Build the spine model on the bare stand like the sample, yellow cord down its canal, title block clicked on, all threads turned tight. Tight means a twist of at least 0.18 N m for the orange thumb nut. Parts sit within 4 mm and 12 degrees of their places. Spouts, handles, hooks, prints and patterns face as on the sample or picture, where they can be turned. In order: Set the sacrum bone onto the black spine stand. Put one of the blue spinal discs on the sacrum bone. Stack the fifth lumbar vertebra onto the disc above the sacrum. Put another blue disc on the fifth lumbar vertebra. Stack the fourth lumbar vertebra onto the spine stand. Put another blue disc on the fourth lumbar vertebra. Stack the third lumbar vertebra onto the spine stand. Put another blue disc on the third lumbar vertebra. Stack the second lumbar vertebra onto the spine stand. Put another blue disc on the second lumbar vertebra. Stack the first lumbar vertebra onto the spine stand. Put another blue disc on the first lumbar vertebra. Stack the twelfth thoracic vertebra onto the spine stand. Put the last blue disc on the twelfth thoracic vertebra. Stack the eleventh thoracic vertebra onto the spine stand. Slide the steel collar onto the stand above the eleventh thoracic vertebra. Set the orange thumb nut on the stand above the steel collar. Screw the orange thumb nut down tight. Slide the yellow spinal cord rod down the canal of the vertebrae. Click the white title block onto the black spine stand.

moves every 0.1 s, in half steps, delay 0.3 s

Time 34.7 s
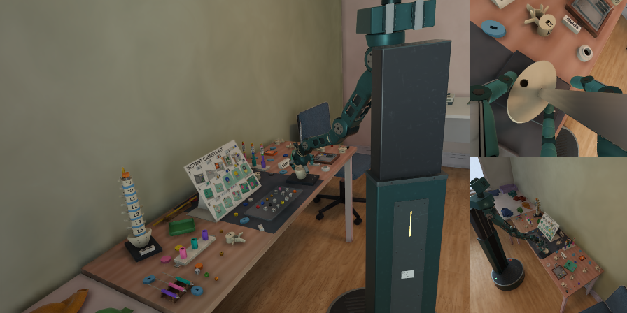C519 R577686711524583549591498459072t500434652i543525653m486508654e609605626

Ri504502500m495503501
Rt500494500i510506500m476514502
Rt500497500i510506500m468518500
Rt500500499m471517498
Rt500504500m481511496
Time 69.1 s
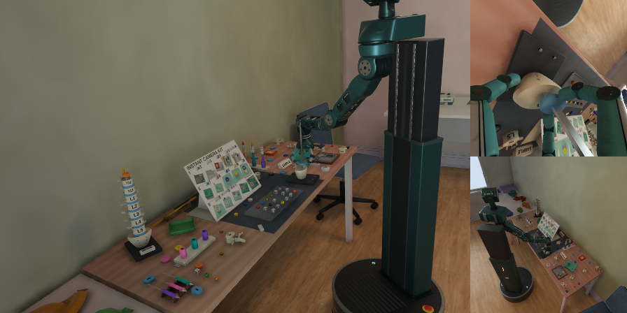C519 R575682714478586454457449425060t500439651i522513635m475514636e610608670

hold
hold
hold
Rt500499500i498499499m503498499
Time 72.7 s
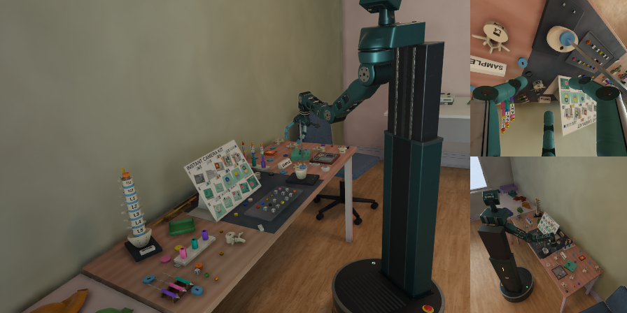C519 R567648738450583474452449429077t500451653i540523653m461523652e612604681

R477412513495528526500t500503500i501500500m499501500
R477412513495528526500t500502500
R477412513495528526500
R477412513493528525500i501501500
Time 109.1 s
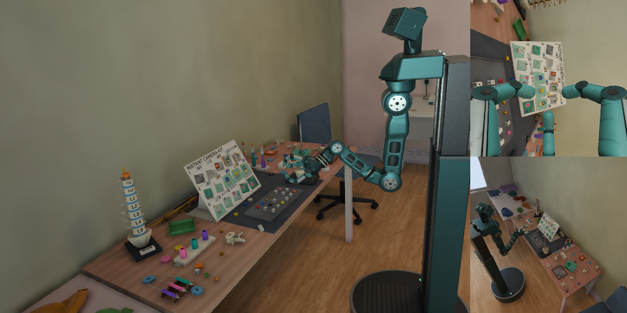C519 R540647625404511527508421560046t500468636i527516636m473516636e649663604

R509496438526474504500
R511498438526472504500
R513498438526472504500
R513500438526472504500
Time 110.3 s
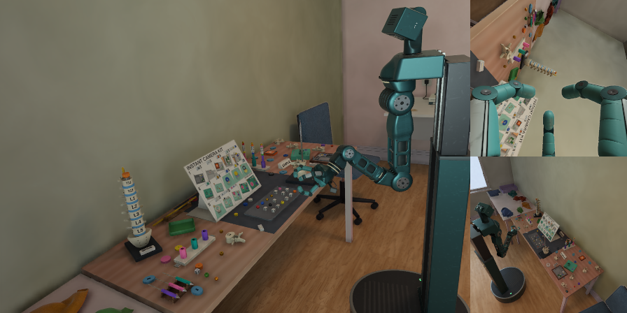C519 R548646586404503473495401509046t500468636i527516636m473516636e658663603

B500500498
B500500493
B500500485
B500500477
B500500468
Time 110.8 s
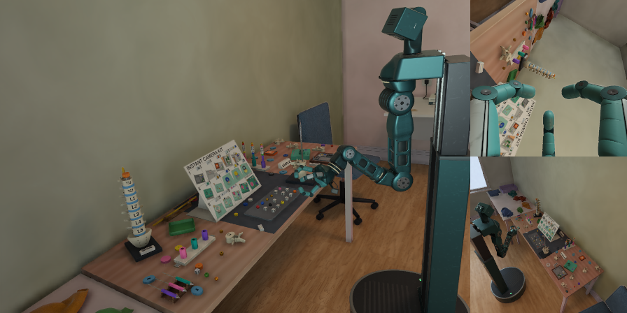C519 R549646585404503472495400508046t500468636i527516636m473516636e658663603

R500500502 B500500461
B500500453
R500500502 B500500447
B500500441
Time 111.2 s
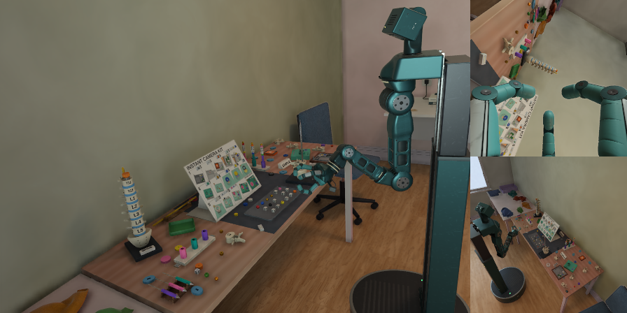C519 R548646593403503478495400508046t500468636i527516636m473516636e659663604

B500500436
B500500430
B500500425
R501498502 B500500421
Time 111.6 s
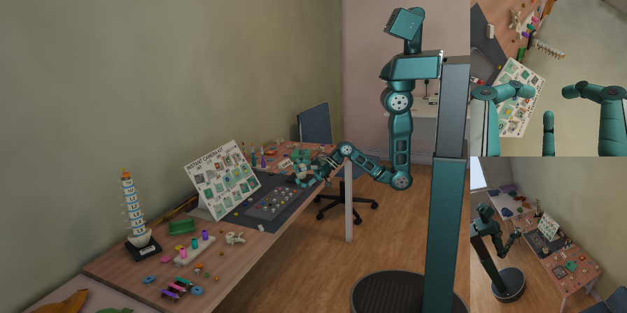C519 R549646611400503492496400509046t500468636i527516636m473516636e660663606

B500500418
B500500416
R500500500 B500500413
B500500412
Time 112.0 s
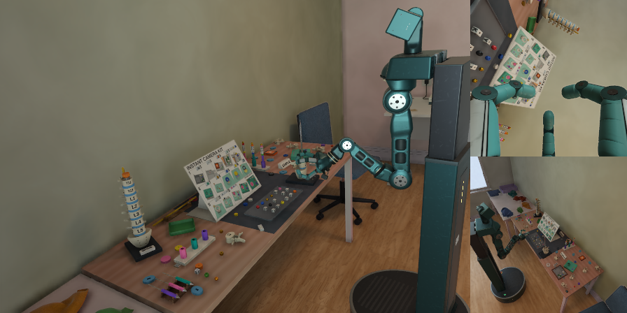C519 R555646637401503514498400509046t500468636i527516636m473516636e662663608

B500500412
B500500412
B500500414
B500500415
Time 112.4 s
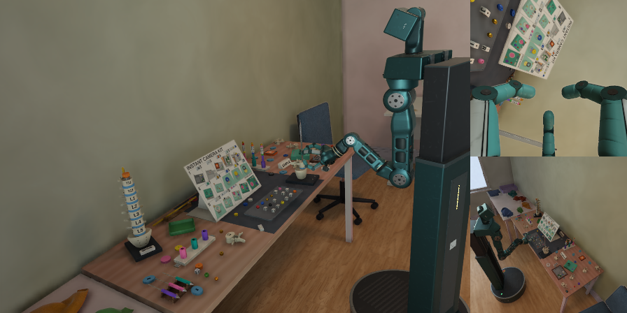C519 R568646664407503537501400509046t500468636i527516636m473516636e665663610

B500500418
B500500421
B500500426
B500500431
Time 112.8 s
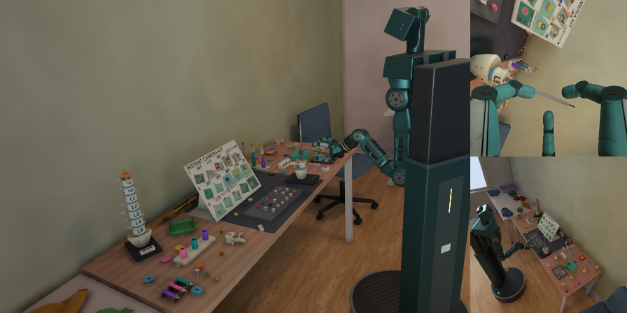C519 R588646688419503559503400509046t500468636i527516636m473516636e669663611

B500500436
R498500499 B500500442
B500500448
B500500456
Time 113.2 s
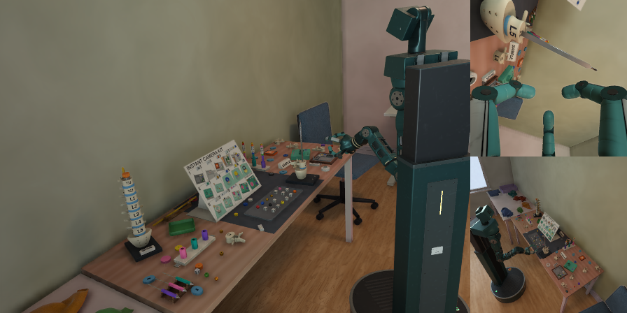C519 R610646704434503575505400508046t500468636i527516636m473516636e672663611

B500500463
B500500471
B500500478
R498500500 B500500486
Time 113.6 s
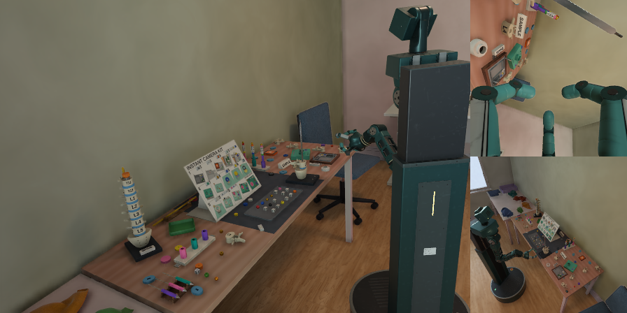C519 R627646712446503584506400507046t500468636i527516636m473516636e674663611

hold
R498500500 B504500503
B513500512
B523500520
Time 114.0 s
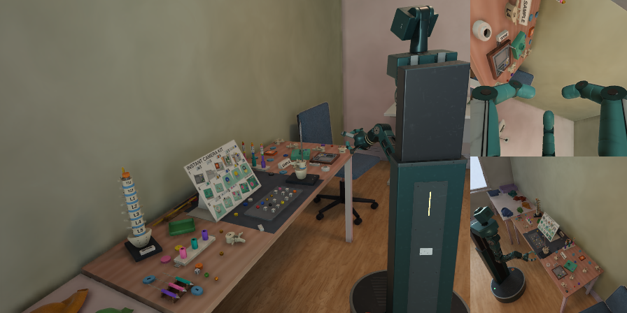C519 R635646714452503588507400507046t500468636i527516636m473516636e675663611

B533501528
B541501535
R497502503 B549502542
B556502546
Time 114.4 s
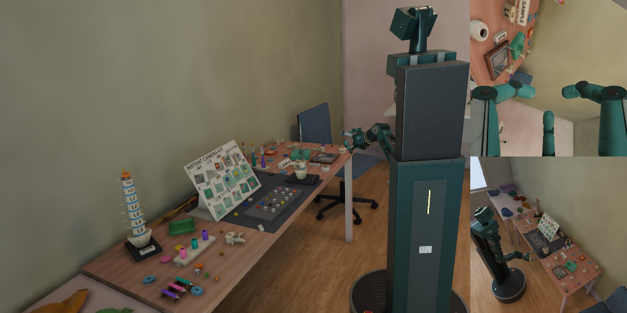C519 R632646717450503587506400507046t500468636i527516636m473516636e675663616

B561503551
B566503554
B570504559
B573504559
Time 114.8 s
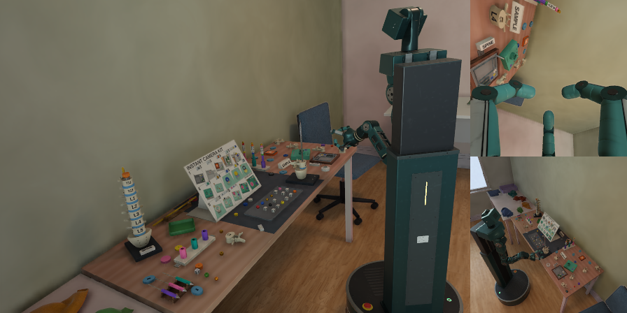C519 R620646732441503580506400507046t500468636i527516636m473516636e675663635

B573504560
B573504559
B570504558
B568504555
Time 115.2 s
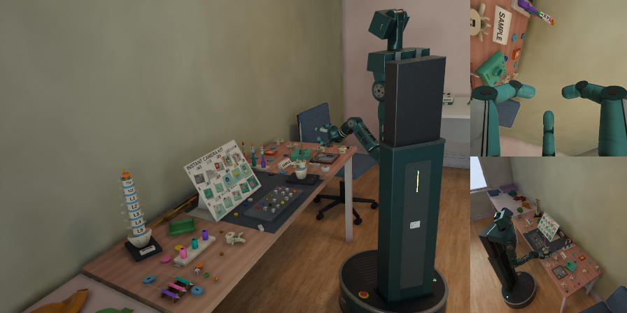C519 R600646750428503569504400508046t500468636i527516636m473516636e670663664

B563503551
B558503547
B551502541
B543502535
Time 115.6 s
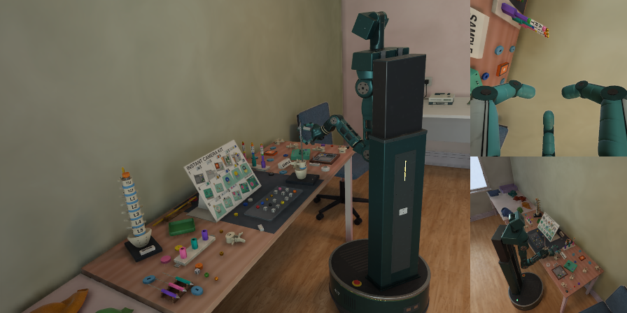C519 R576646766417503556503400509046t500468636i527516636m473516636e660663692

B535501528
R503498497 B526501521
B516501512
R504498499 B507501506
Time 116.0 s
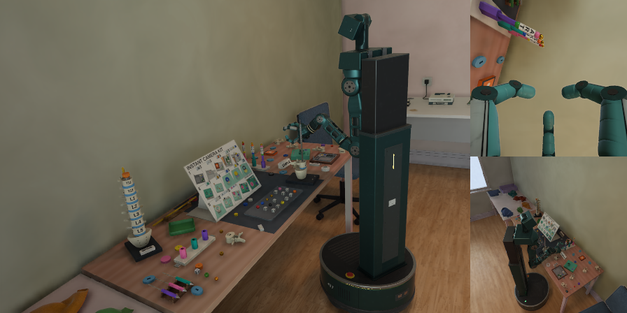C519 R557647774411503546501400509046t500468636i527516636m473516636e649663712

hold
hold
hold
hold
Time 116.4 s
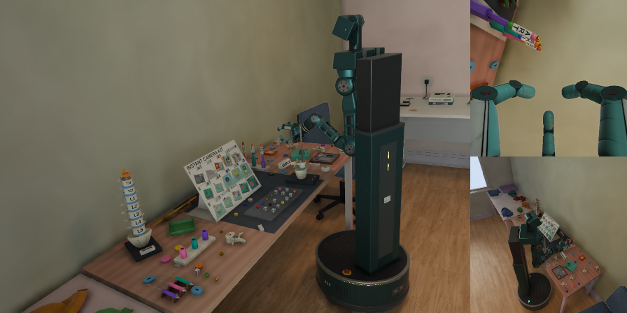C519 R550647777409503542501400510046t500468636i527516636m473516636e645663718

hold
R498508507507490493500 B500500500
R495516512516478485500
R495520518521474481500
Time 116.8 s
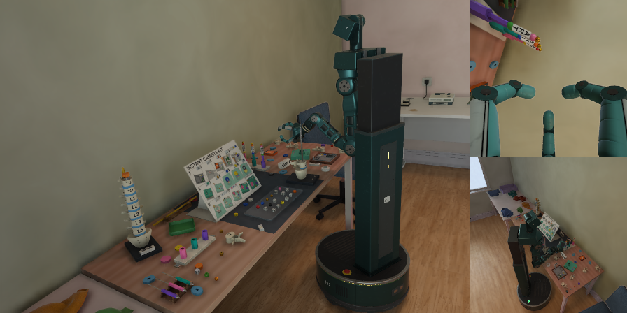C519 R551646777409503542501400509046t500468636i527516636m473516636e645663718

R493522519521474481500
R493522517519474483500
R493520517519472483500
R493520517521472481500
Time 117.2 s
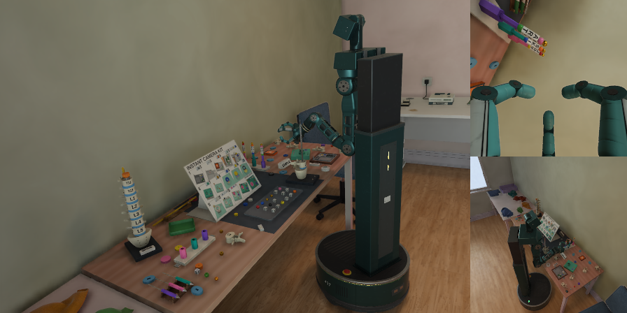C519 R550649779405507531493400499046t500468636i527516636m473516636e642663721

R493520517521474481500
R493520517519474483500
R493520517519474483500
R493520517521474481500
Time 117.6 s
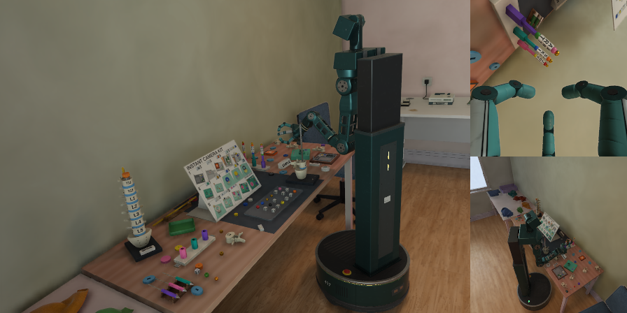C519 R548654782402516514482403482046t500468636i527516636m473516636e636663727

R493520517521474481500
R493520517521474481500
R492520518519474483500
R491520516519474483500
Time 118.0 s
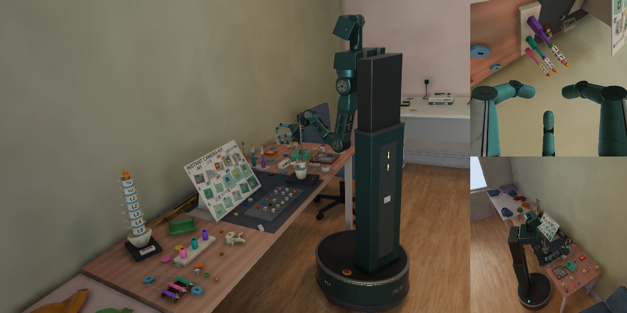C519 R547658785404527498475410465046t500468636i527516636m473516636e631662734

R492520515521474481500
R492520515521474481500
R492518515521474481500
R492518515519474483500
